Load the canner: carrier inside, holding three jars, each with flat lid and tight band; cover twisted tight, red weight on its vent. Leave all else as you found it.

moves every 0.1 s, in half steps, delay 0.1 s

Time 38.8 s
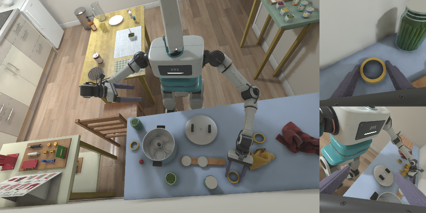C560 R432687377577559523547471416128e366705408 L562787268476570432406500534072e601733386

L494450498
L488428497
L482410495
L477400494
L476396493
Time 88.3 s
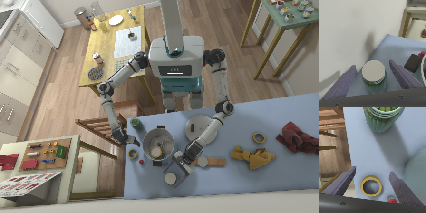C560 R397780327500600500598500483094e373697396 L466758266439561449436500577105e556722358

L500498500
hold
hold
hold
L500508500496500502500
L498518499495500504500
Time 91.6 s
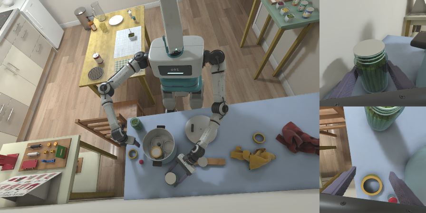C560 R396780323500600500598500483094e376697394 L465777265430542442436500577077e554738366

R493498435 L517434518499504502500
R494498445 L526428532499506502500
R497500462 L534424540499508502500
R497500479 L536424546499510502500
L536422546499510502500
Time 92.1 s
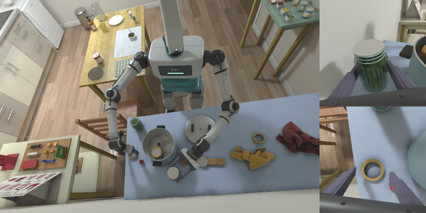C560 R395780311501600501598500483094e386699385 L472762273427542446440500580077e568735367

L537424545499510502500
L536424543498510503500
L536428546499510502500
L535432548499510502500
L529444558499510502500
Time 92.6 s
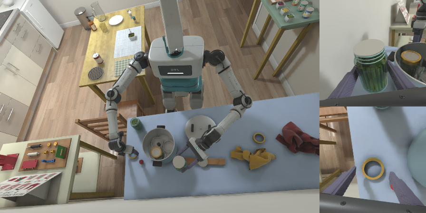C560 R395780311500600500598500483094e387699384 L483742287422542453448500586077e587728371

L522460568499510502500
L516478581499510502500
L513488588499510502500
L512492590499510502500
L510492589499512502500
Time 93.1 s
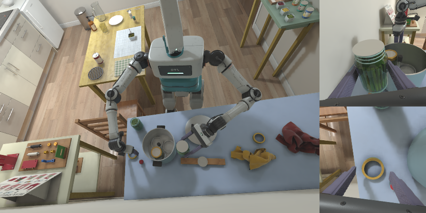C560 R395780311500600500598500483094e387699384 L488738306419542459455500589077e598727378

L509494590501512503500
L509496590501510503500
L510496589499510502500
L508498588499510502500
L502510583499510502500
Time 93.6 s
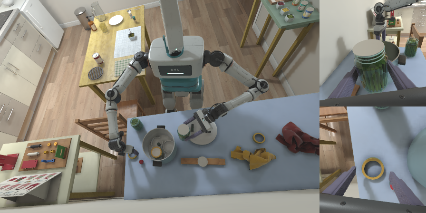C560 R395780311500600500598500483094e387699384 L491738333415541468464499593077e612723392

L493524575499510502500
L482542565500510500500
L475556558500510500500
L472562556501510503500
L475562555502510501500
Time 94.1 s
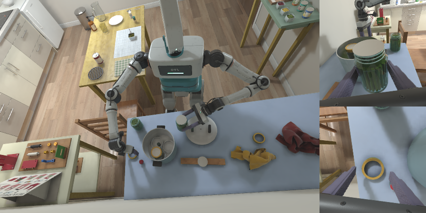C560 R395780311500600500598500483094e387699384 L486751350412541475473499596077e614727399

L475562555500510500500e491526510
L473562554500510500500
L474562553500510500500
L478556550500508500500
L483540539500506500500
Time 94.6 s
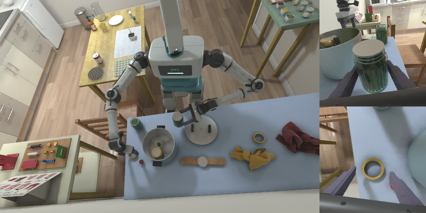C560 R395780311500600500598500483094e387699384 L480767363410541483481500598077e611734401

L489524527500504500500
L495510511
L499502504502502501500
hold
L501496498
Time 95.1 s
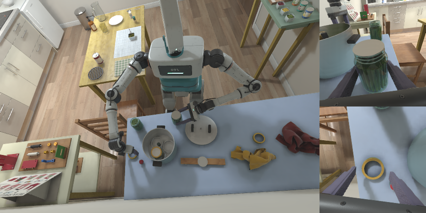C560 R395780311500600500598500483094e387699384 L478773368410541486484499599077e609737403

hold
hold
L500500500
L500504500499500502500
L502510501
L502514501
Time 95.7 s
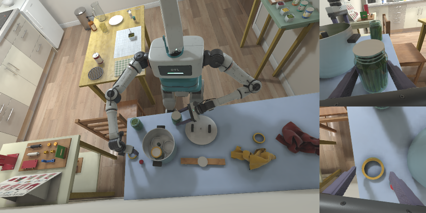C560 R395780311500600500598500483094e387699384 L478774368410541485484499599077e609737403

L502516501
L502514501500498500500
L501510503
L499506502
L500500500
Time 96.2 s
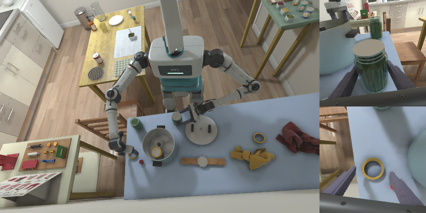C560 R395780311500600500598500483094e387699384 L478778368410541485483499599077e608739404

hold
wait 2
R502504501
R501510503
R501520503
R499528502
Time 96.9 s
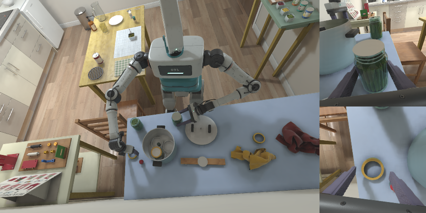C560 R395781311500600500598500483094e387700384 L478778368410541485483499599077e608739404

R501532503
R502530501
R502522501
R501514503
R499506502
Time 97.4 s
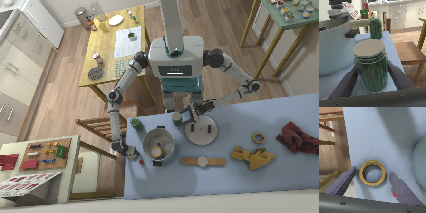C560 R395789311500600500598500483094e388704384 L478778368410541485483499599077e608739404

hold
hold
R500500500497500501460
R500500500497500501460
R500498500500500500460
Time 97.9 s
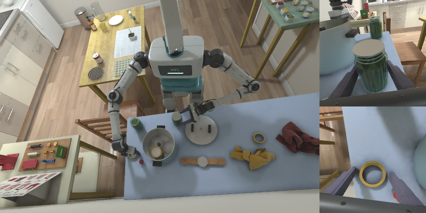C560 R395789312500600500598500483094e387704385 L478778368410541485483499599077e608739404

hold
hold
R500500500500500500460
R500500500500500500490
R500500500500500500490
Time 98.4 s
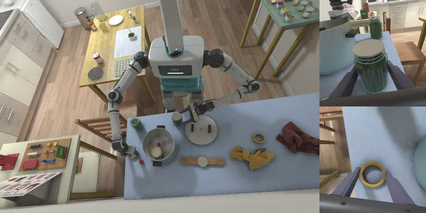C560 R395789312500600500598500483071e387704384 L478778368410541485483499599077e608739404

R500500500500500500490
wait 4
R502492501
R502478504
R505458513500494500500
R510442528500490500500
R516428544500484500500
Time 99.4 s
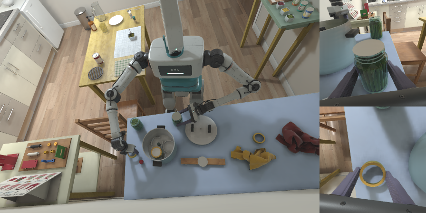C560 R396783314500600499599500485071e385701386 L478778368410541485483499599077e608739404

R521422555501480498500
R525420560503478499500
R526420561503476499500
R525420563503476499500
R525422563503476499500
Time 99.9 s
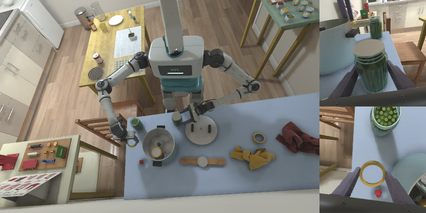C560 R403759330499600499600501507071e371689399 L478778368410541485483499599077e608739404

R534430561501476498500e481468528
R543440561501476498500e486470524
R558460561503478499500
R572482561503478499500
R581494559503476499500
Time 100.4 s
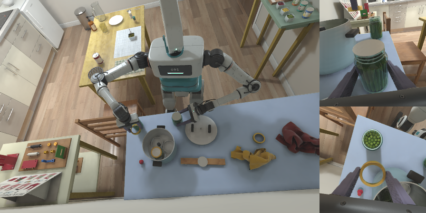C560 R416746347500600499596501529071e368683405 L478778368410541485483499599077e608738404

R586498558501476498500
R586500558501476498500
R586500558501476498500
R587500557501476498500e530486467
R588502555501478498500e540486459
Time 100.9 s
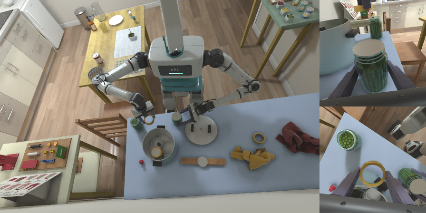C560 R440746362500600499587500550071e373681398 L478778368410541485483499599077e608738404

R589506543501478498500e552488451
R594512529501476498500
R598518516501476498500
R599522507501476498500
R597522500500478500500
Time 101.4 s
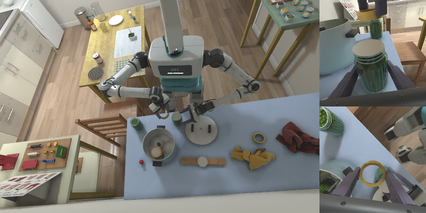C560 R466749369500600500574500568071e392680382 L478778368410541485483499599077e608739404

R589520500498480499500
R568516500499484497500
R542510499499490497500
R520504499
hold
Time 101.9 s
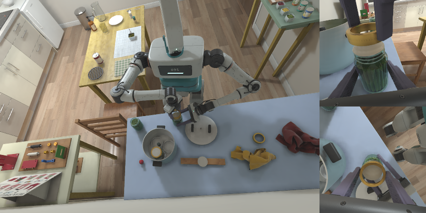C560 R482753369501600500565500576071e406682375 L478778368410541485483499599077e608738404

hold
hold
R498506499
R498514499
R497520498
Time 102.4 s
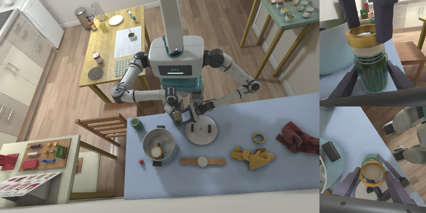C560 R482755369501600500565500576071e406683375 L478778368410541485483499599077e608738404

R498522499499498502500
R500522500
R500520500500500500500e503500499
R500516500
R500510500
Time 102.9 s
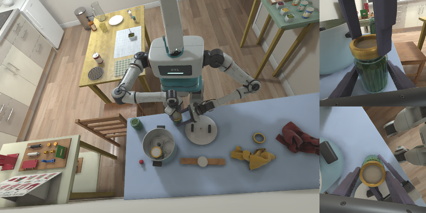C560 R481760369500600500564500577071e407684374 L478778368410541485483499599077e608739404

hold
hold
R500502500500526500500
R500502500500556500500
R500502500500582500500
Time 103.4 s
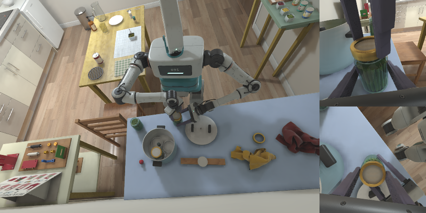C560 R481760369500600500578500562071e407685374 L478778368410541485483500599077e608739404

R498504499500598500500
R498504499500604500500
R498504499500606500500
R498504499500608500500 L500498500499500502500
R498504499500608500500
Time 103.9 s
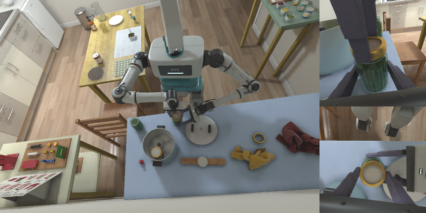C560 R482761369500600500596500472071e407684374 L478778368410541485483500599077e608739404

R497504498500606500500e502490501
R497502498500606500500
R497504498500608500500
R497504501500608500500
R497504501500606500500
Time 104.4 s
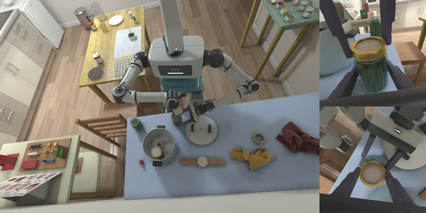C560 R482761369500600500529500404071e408682374 L478778368410541485483500599077e608739404

R497504501501606498500
R497504501501608498500e496492502
R497504501500608500500
R496504502500606500500
R496504502501606498500
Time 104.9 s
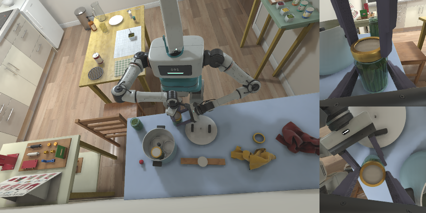C560 R482761369500600500436500423071e408680375 L478778368410541485483500599077e608739404

R496504502501608498500
R498504503500608500500e501484503
R499504502500606500500
R499504502501606498500
R499504502501608498500
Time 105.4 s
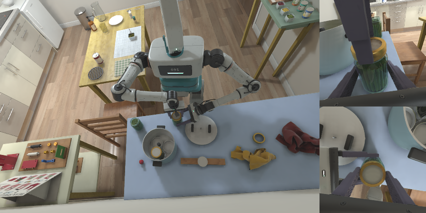C560 R482761369500600500400500501071e408677375 L478778368410541485483500599077e608739404

R499504502501608498500
R501504503500606500500
R501504503500604500500
R501504503499590497500
R501502503499568497500e501488503
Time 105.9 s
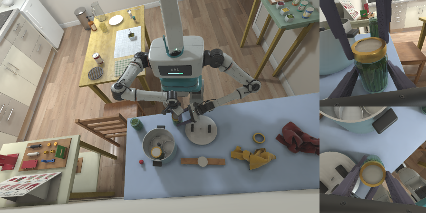C560 R481761369500600500451500587071e409675376 L478778368410541485483500599077e608738404

R501502503500538500500
R502502501500514500500
hold
hold
R500502500500500500511
hold
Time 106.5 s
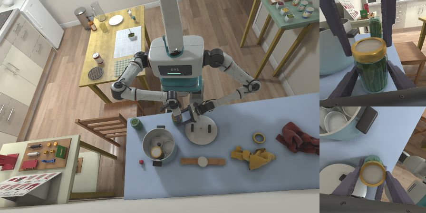C560 R481761369500600500467500594071e409673376 L478778368410541485483500599077e608738404

hold
L500498500
R502502501498500499500
hold
R500500500500486500500
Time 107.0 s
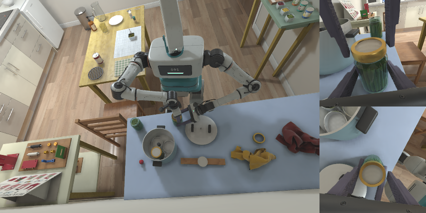C560 R481762369500600500467501594082e409673376 L478778368410541485483500599077e608738404

R500500500500462500500
R500498500500438500500
R499498502500416500500
R499500502500404500500
R500502500500400500500
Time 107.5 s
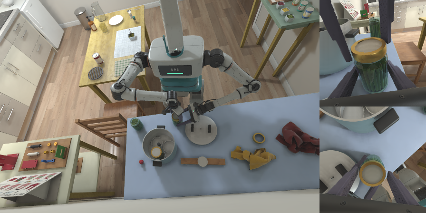C560 R481762369501600500423500564082e408676375 L478778368410541485483500599077e608738404

R500500500500400500500
R500500500500400500500
R500500500498400499500e500504500
R500500500498400499500
R500500500499400502500
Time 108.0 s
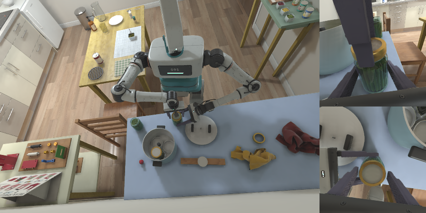C560 R481762369501600500401501485082e408678375 L478778368410541485483500599077e608738404

R500500500499400502500
R500500500500400500500
R500500500500400500500
R500500500500400500500
R500500500500398500500
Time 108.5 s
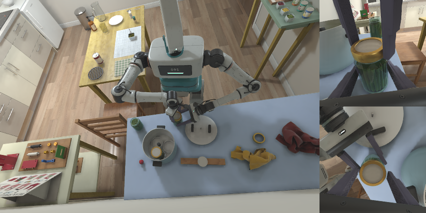C560 R481762369500600500455500411082e408681375 L478778368410541485483500599077e608738404

R500500500500400500500e497502501
R500500500500400500500
R500500500500400500500
R500500500500400500500
R500500500499400502500
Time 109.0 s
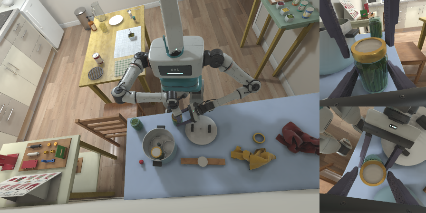C560 R481762369500600500554500416082e407683374 L478778368410541485483500599077e608738404

R500500500499400502500
R502500501500408500500
R499500502500424500500e497500501
R499500502500450500500
R500500500500478500500
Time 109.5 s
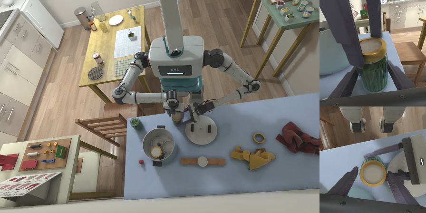C560 R481762369500600500598500478082e407684374 L478778368410541485483500599077e608738404

hold
hold
R500500500500500500460
R500500500500500500460
R500500500500502500460
R500500500500502500460
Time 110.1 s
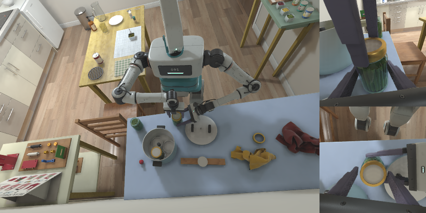C560 R482762369501600500599499488072e407684374 L478778368410541485483500599077e608738404

R497500501500500500490
R499500502499500502490
R499500502501500503490
hold
hold
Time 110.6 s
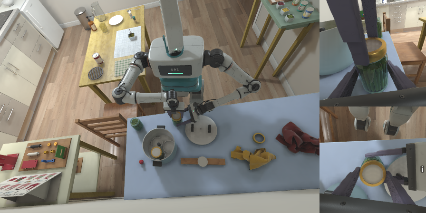C560 R482762369500600500599500487071e407684374 L478778368410540485483500599077e608738404

hold
hold
hold
R497500501500526500500
R497500501500556500500
R499500502502582501500
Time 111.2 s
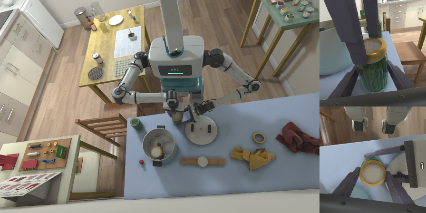C560 R481762369501600499597499474071e407684374 L478778368410541485483500599077e608738404

R500500500502598501500
R499500502502606501500e504488501
R499500502502608501500
R499500502502606501500
R499500502503606499500
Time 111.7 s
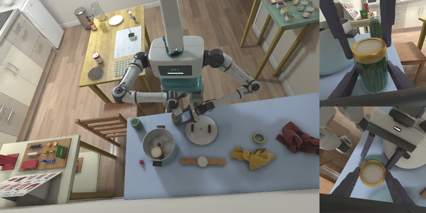C560 R481762369500600499536499407071e407682374 L478778368410541485483500599077e608739404

R499500502501606498500
R499500502501606498500
R500500500503608499500e502488501
R500500500503604499500
R499500502501588498500
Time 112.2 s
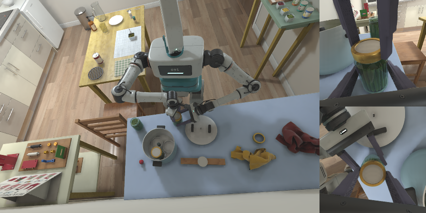C560 R481762369500600500434500425071e408680375 L478778368410541485483499599077e608738404

R499500502501572498500
R500500500501554498500
R500500500501538498500
R500500500501532498500
R500500500501532498500
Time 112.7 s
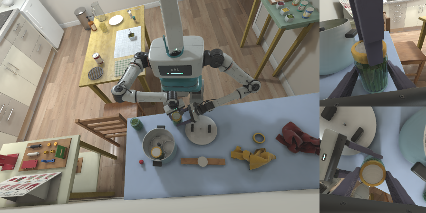C560 R481762369500600500407500464071e408679375 L478778368410541485483500599077e608739404

R500500500501532498500
R499500497499536497500
R500500500500492500500 L501498498500498500500
R501500498
hold
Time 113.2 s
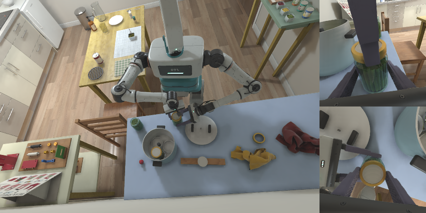C560 R481762369500600500404500471071e408679375 L478778368410541485484500599077e608738403

hold
hold
L500498500500500500500
hold
hold
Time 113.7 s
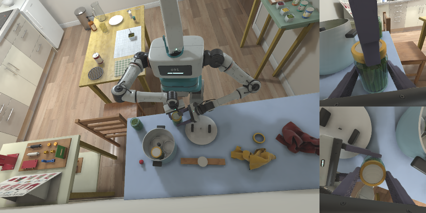C560 R481762369500600500404500470071e408679375 L478778368410541484483500599077e608738404

hold
L500500500500502500531
hold
hold
hold
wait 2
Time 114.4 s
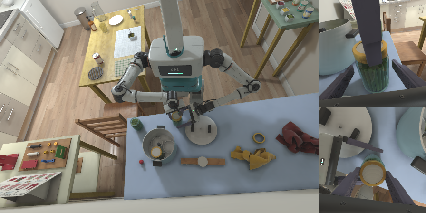C560 R481762369499600500405499469071e408679375 L478778368410541485483500599108e608738403

hold
hold
L507498504500502500500
R500498500 L514494507
R500490500 L527486506502502501500
R498478499498502499500 L538482509
